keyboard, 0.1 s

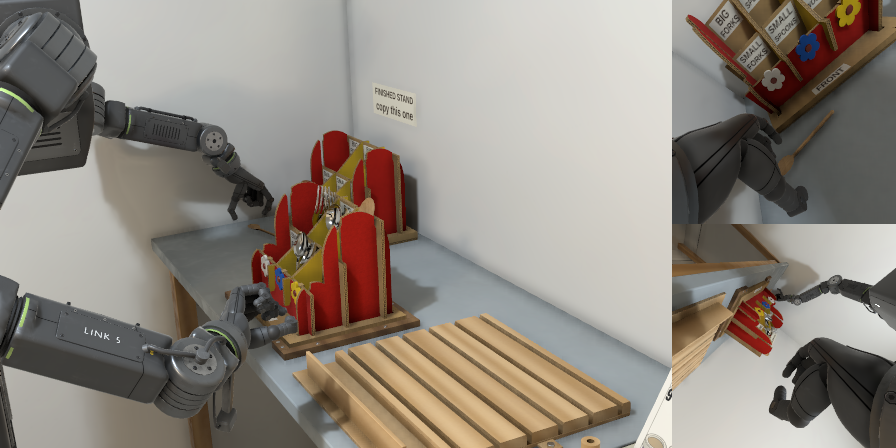R -85 463 1070, 88 1 47, -47 -11 88, 6, tips 14 26 90, 15 53 92, 5 36 62, -9 34 55, -18 33 50. L -228 593 1935, -10 99 -5, -87 -11 -48, 40, tips 13 -2 101, 13 -73 97, 6 -37 62, -8 -34 55, -18 -32 50. Base. Camera 612, -2 31 95, 100 6 0

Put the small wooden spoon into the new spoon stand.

L> d4 f1 w1 i1 q2 l1 x13 thumb 1 -4 -1 index 1 4 0
